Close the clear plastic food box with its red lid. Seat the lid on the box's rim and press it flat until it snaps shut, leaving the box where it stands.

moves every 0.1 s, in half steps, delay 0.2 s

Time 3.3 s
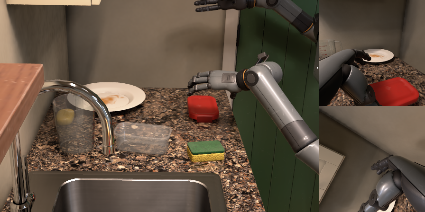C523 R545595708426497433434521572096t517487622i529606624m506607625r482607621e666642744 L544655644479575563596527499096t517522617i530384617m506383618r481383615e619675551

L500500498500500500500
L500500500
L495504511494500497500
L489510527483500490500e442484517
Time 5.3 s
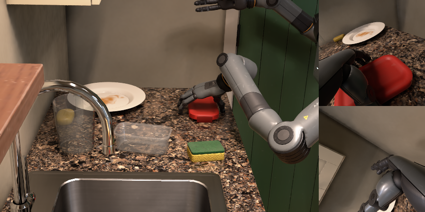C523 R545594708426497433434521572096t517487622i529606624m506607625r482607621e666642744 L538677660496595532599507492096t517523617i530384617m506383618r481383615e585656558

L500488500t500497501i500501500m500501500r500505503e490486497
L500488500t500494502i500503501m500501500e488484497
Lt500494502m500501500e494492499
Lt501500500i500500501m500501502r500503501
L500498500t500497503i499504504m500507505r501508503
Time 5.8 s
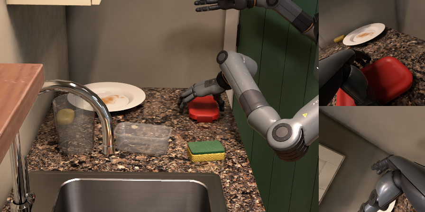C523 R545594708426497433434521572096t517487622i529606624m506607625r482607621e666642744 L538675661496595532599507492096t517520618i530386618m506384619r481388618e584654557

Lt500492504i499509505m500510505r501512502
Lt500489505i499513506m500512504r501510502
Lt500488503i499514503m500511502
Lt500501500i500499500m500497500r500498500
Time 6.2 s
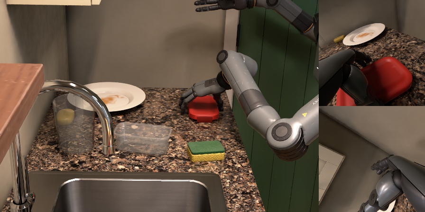C523 R545594708426497433434521572096t517487622i529606624m506607625r482607621e666642744 L538675661496595532599507492096t517516621i530389621m506390623r482395621e584654557

Lt500498500i500499500m500495499
Lt500495501i500501500m500496499
L498482498500498500500t500495501i500503501e486482496
L495454493500496500500t500491503i499507502m500504501r500502500e465452492
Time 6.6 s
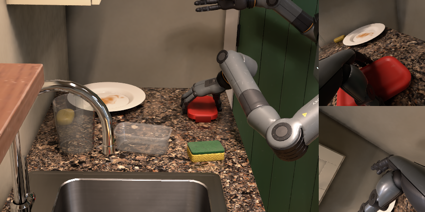C523 R545594708426497433434521572096t517487622i529606624m506607625r482607621e666642744 L538675661496595532599507492096t517513622i529392623m506393624r482398621e584654557

L486430480500486502500i499507503e451424486
L476418465500474504500t500492503e450408482
L469422452501466506500r500503501e458408481
L466440448501462506500e468414480
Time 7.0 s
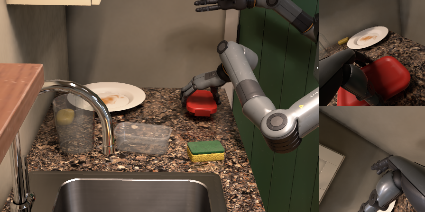C523 R545594708426497433434521572096t517487622i529606624m506607625r482607621e666642744 L537667659494595532600508497096t517511622i529394623m506395624r482397621e577645556

L464458445502462504500e478424483
L462470447500462504500e484430486
L462478445499462506500e487432488
L462482445499462506500e491436493
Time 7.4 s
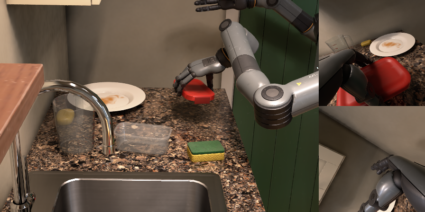C523 R545594708426497433434521572096t517487622i529606624m506607625r482607621e666642744 L529654648481594530596512524096t517510623i529394624m506396625r482398621e570627551

L462486445499464506500e493438491
L461488443499462506500e495440495
L459490443499462506500e496444500
Re500498498 L457490442501462506500e498446502
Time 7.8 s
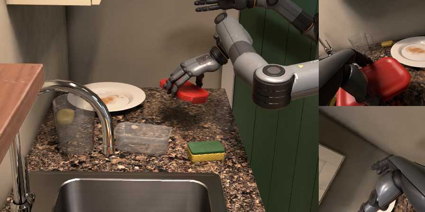C523 R545594708426497433434521572096t517487622i529606624m506607625r482607621e666642744 L521650636470593523585516550096t517510623i529394624m506396625r482398621e568612549

L457496438502462504500e500448504
L457496436500462504500e502452504
L455498438499464506500e501462506
L455500436499462506500e499476510
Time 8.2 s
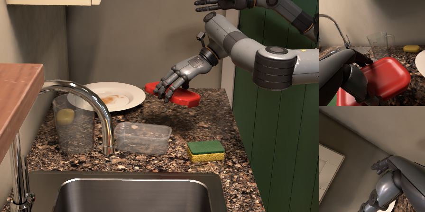C523 R545594708426497433434521572096t517487622i529606624m506607625r482607621e666642744 L511648623461591513567518572096t517510623i529394624m506396625r482398621e568601549

L455502436499462506500e499478512
L453502436499462506500e496488516
L459500443499466506500e497498512
L467500456502474504500e497500510
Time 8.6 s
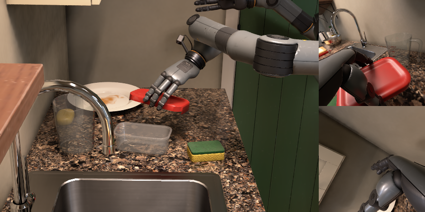C523 R545594708426497433434521572096t517487622i529606624m506607625r482607621e666642744 L501648609455589501544521588096t517510623i529394624m506396625r482398621e568595551

L479500471500484502500e499494508
L491500487
L500500498500498502500
Lt501494502r500501500
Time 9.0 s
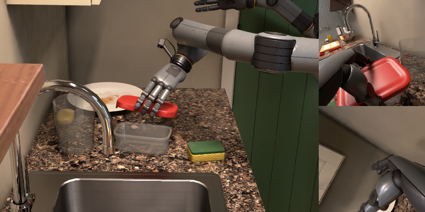C523 R545594708426497433434521572096t517487622i529606624m506607625r482607621e666642744 L494649599454588492525521595096t517510623i529394624m506396625r482398621e567594553

L500500500500500500500
L500500500
hold
L503510494502500502500
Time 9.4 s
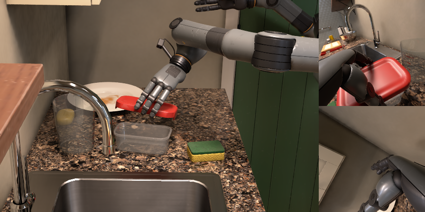C523 R545594708426497433434521572096t517487622i529606624m506607625r482607621e666642744 L493649598453588492524522595096t517511623i529394624m506396625r482398621e567594553

L504526486503502504500
L504538482503502504500
L503538488503500504500
L501532492
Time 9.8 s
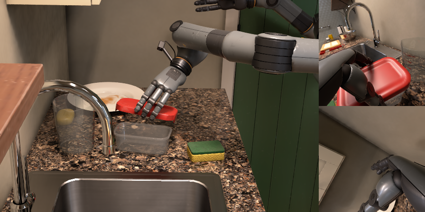C523 R545594708426497433434521572096t517487622i529606624m506607625r482607621e666642744 L494651597452587493524521595096t517511623i529394624m506396625r482398621e568595552

L500524500
L496514502
L492506501
L488502501
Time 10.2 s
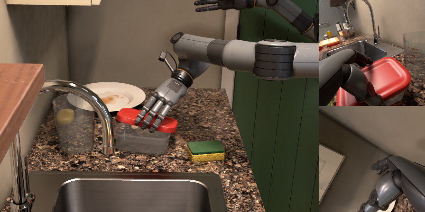C523 R545594708426497433434521572096t517487622i529606624m506607625r482607621e666642744 L494658596450586494523520595096t517511623i529394624m506396625r482398621e568598550

L488500503
L490502503498500496500
L492506501497500488500
L494510499498500484500
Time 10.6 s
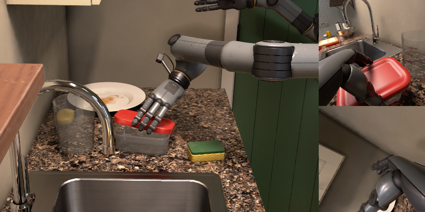C523 R545594708426497433434521572096t517487622i529606624m506607625r482607621e666642744 L492659596450587494523520595096t517511623i529394624m506396625r482398621e567599552

L496510500498502484500
L496508498497502490500
L499502492498500496500
L499500488
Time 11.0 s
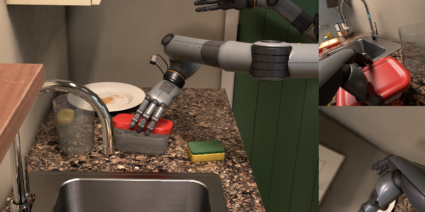C523 R545594708426497433434521572096t517487622i529606624m506607625r482607621e666642744 L490661596459591493526519595096t517511623i529394624m506396625r482398621e566599555

L499500488
L499502488504500498500
L499504490512500497500
L499506492519500496500
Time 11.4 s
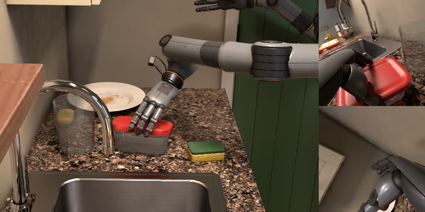C523 R545594708426497433434521572096t517487622i529606624m506607625r482607621e666642744 L490662594461592492526519595096t517511623i529394624m506396625r482398621e566599554

L499508492519500496500
L499508494512500497500
L500510496506500499500
L500508500
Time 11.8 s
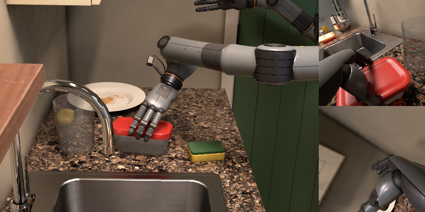C523 R545594708426497433434521572096t517487622i529606624m506607625r482607621e666642744 L490663593463593502526508596096t517511623i529394624m506396625r482398621e568600549

hold
hold
Lt500493502i500505502r499502501
Lt500497501i500502501r500501500
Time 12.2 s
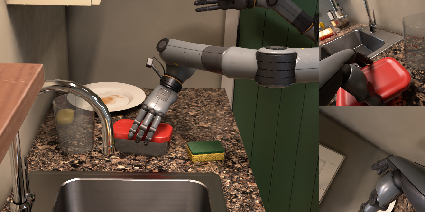C523 R545594708426497433434521572096t517487622i529606624m506607625r482607621e666642744 L490665592464593505526505596096t517511623i529394624m506396625r482398621e568601548

Lt500501500i500501500m500499500r500500499
Li500499499r500499500
Lt500501500i500498499m500498500r500498500
Lt500502499i500497498m500497499r500497500
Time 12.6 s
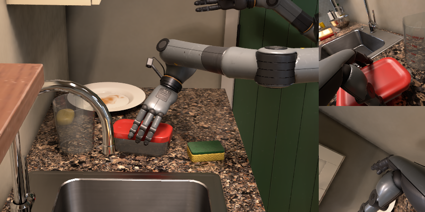C523 R545594708426497433434521572096t517487622i529606624m506607625r482607621e666642744 L490665592464593505526505596096t517512622i529394623m506396625r482398621e568601548

Lt500503499i500496498m500496499r500496500
Lt500507497i501494497m500493497r499491497
Li500497498
Lt500503498i500499500
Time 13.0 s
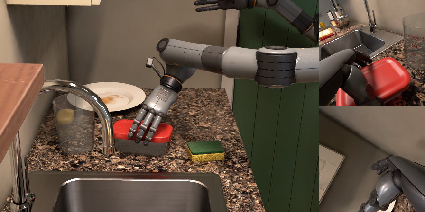C523 R545594708426497433434521572096t517487622i529606624m506607625r482607621e666642744 L490665592464593505526505596096t517514621i529390621m506392624r482394621e568601548

hold
hold
hold
hold
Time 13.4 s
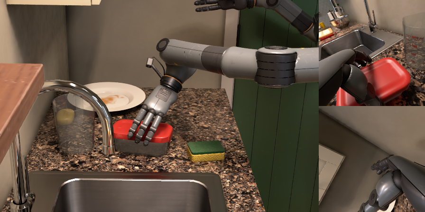C523 R545594708426497433434521572096t517487622i529606624m506607625r482607621e666642744 L490665592464593505526505596096t517518620i530388621m506387622r481387618e568601548

hold
L500484500
L500462500t500499501i500502501m500501501r500501500
L504450502500506496500t500497501i500504501m500501500r500502501
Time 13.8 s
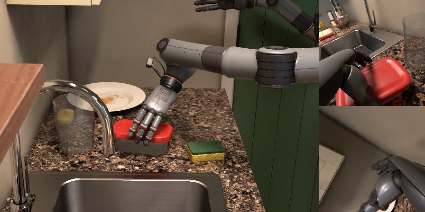C523 R545594708426497433434521572096t517487622i529606624m506607625r482607621e666642744 L490665592464593505526505596096t517519619i530388621m506387622r481387618e568601548

L507454507501516492500t500493502i499506502m500503500r500505503
L509470511503524488500t500496502i500503501m500502501
L509486513504528484500t500497501m500501501r501506502
L510496513504532484500t500501500i500499500m500501501r500502501
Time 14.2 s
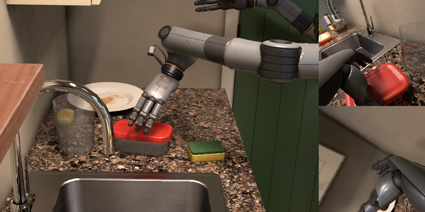C523 R545594708426497433434521572096t517487622i529606624m506607625r482607621e666642744 L491655594468594508534504594096t517515620i529393622m506389622r482391620e569597546

L510498513504532484500t500496502i500502502m500505502r500503500
L512498516504532484500t500497502r500505500
L510496515504532482500i500504502m500505502
L510498515504532482500t500497501i499505501m500506500r500505500
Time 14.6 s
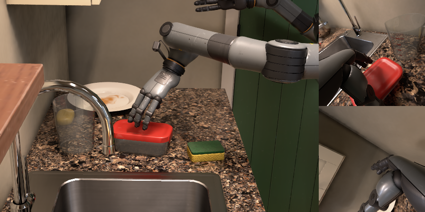C523 R545594708426497433434521572096t517487622i529606624m506607625r482607621e666642744 L494654597482597516555496584096t517513622i529393623m506392624r482395621e572595542

L510498515504532484500t500496501i500504501m500505500r500504500
L509498513502526486500t500493501i499505500m500504500r500504500
L507498509501520490500t500496501i500502500m500501500
L503500506503512494500t499495501i500502500m500501500
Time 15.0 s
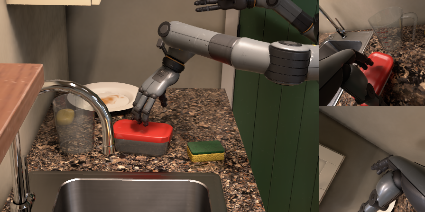C523 R545594708426497433434521572096t517487622i529606624m506607625r482607621e666642744 L497654600499598521572486568092t517508623i528400625m506399625r483401621e573596539

Lt499499500i500501500m500502500
Lt500499500m500501500
Lt500495500i500503500m500502500
Lt500500499i500501500m500502500
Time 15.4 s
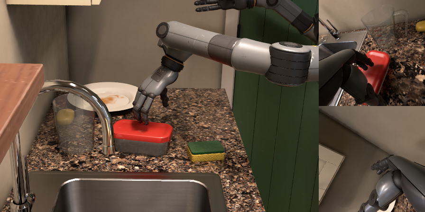C523 R545594708426497433434521572096t517487622i529606624m506607625r482607621e666642744 L497653601504597522576483563083t517502624i528404625m506401625r483403621e573596539

L502508498t500498500i500501500
L502520498500502500500t500503500i500499500
L500526496t500502500m500501500
L500524498
L500522500
L502520502
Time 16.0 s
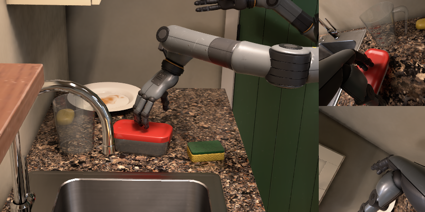C523 R545594708426497433434521572096t517487622i529606624m506607625r482607621e666642744 L498657601504597522576483562083t517503624i528404625m506403625r483403621e573598538

L506524503
L505530505
L504530502
hold
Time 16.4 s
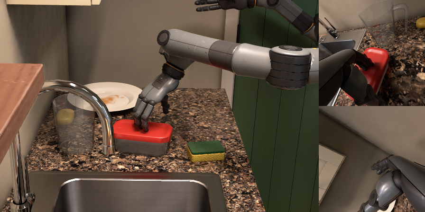C523 R545594708426497433434521572096t517487622i529606624m506607625r482607621e666642744 L498659601502598521577485562083t517503624i528404625m506402624r483402621e573598539

Lm500501502
hold
L502528500505500493500r500502501
L504530500
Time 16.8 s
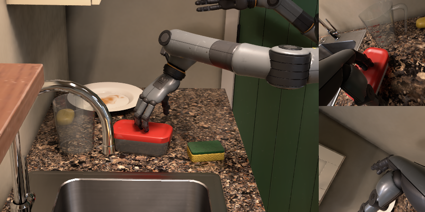C523 R545594708426497433434521572096t517487622i529606624m506607625r482607621e666642744 L498659601501598520577487562083t517503624i528404625m506402623r483402620e573598539

L504532502m500502503
L506536503
L506540503r500503501
L506540503
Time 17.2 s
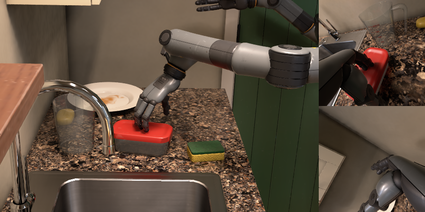C523 R546594708426496433434521572096t517487622i529606624m506607625r482607621e666642744 L498659602501598519577488563084t517503624i528404625m506402624r483402621e572598539

Lm500503503
L502532500m500504503r500504501
L500516498
L497502496r500504501
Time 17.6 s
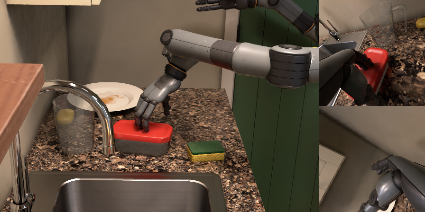C523 R546594708426496433434521572096t517487622i529606624m506607625r482607621e666642744 L498660602500598518577489563084t517503624i528404625m506401624r483402621e572598539

L495488495m500505503r500500499
L496476498507498495500m500504502r500498499
L498468500m500501500
L502474502m500498498
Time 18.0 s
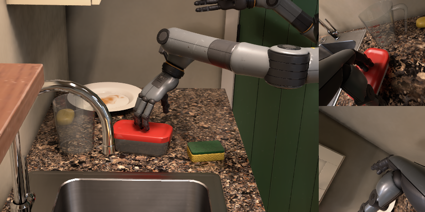C523 R544594708426497433434521572096t517487622i529606624m506607625r482607621e666642744 L498658601504598520577484562082t517503624i528404625m506405627r483405621e573598539

hold
L498498500m500498498
hold
L500500500t500501500i500499500m500498499r500498500
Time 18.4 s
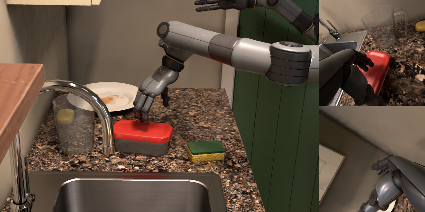C523 R545594708426497433434521572096t517487622i529606624m506607625r482607621e666642744 L498653602504598522576483563082t517503624i528404625m506404626r483403621e573596539

L508488499499500508500t500504500i500496500m500495500r500495500
L516470500496500520500t500503500i500497500m500498500r500499500
L522458499492500529500t500505499i500495499m500494500r500495500
L529454497490500533500t500501500m500498500r500497500
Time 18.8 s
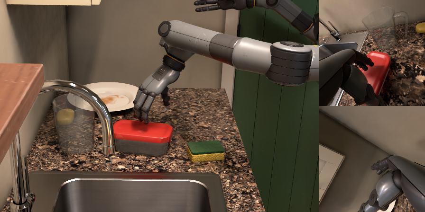C523 R544594708426497433434521572096t517487622i529606624m506607625r482607621e666642744 L498652601500598521577487563088t516506624i528401625m506401625r483400621e573596538

L533454496492500533500t500506499i501495499m500493500r499494500
L537460496492500533500m500498499r500497500
L539466495490500535500i500497499m500495499r500496500
L543470493490498535500t500506497i500496498m500496499r500496499
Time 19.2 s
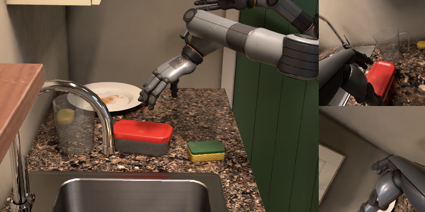C523 R545594708426497433434521572096t517487622i529606624m506607625r482607621e666642744 L503642600476596515577509563096t516510623i529395624m506396625r482396621e578590532

L547472494490498533500t500506497i501495497m500493498r499494497
L549474494490500533500t500507497i501491496
L549476494490500535500t501504498i501493496m500495498r500495497
L549478492492500535500t501503498i501493496m500497498
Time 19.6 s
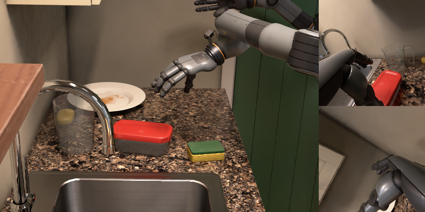C523 R545594708426497433434521572096t517487622i529606624m506607625r482607621e666642744 L512635599452587508571533562096t516516620i529394623m506390623r482390619e583586528

L549478492492500535500t500503498i501491495m500496497r500496498
L547478492490500533500t500503499
L541482495490500529500t500503499i501494496m500497498r500497498e499484508
L532486498493500523500t500505498i501492494m500496497r500496497e496480514
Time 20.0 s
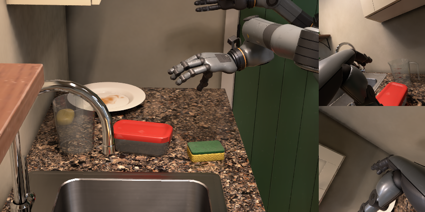C523 R545594708426497433434521572096t517487622i529606624m506607625r482607621e666642744 L522629596430572504559555559096t517521618i530388621m506385620r481385617e585584526

L518492498496498514500i501492494e495488509
L506496499i501493495e498494502
L500500498500500500500i501495496
hold
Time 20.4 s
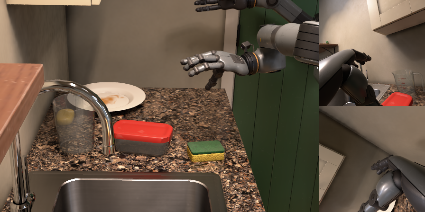C523 R545594708426497433434521572096t517487622i529606624m506607625r482607621e666642744 L528626596421561501550565557096t517526616i530383618m506381617r481381614e585581528

Li500496497
Li500497497
Li500497497
Li500497497
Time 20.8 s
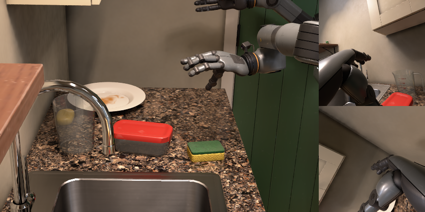C523 R545594708426497433434521572096t517487622i529606624m506607625r482607621e666642744 L528626595421561501551565556096t517526616i530382618m506381617r481381614e585581527

L500500500i500496497
Li500496497
Li500496497
Li500496497
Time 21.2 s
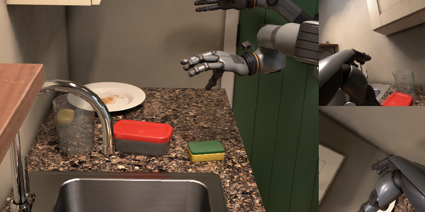C523 R545594708426497433434521572096t517487622i529606624m506607625r482607621e666642744 L528626595421561501551565556096t517526616i530382618m506381617r481381614e585581527

Li500496497
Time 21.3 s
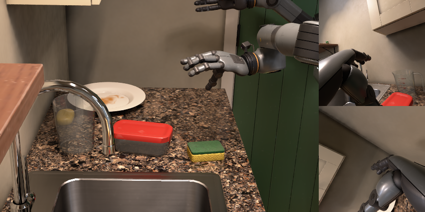C523 R545594708426497433434521572096t517487622i529606624m506607625r482607621e666642744 L528626595421561501551565556096t517526616i530382618m506381617r481381614e585581528

Li500496497
done
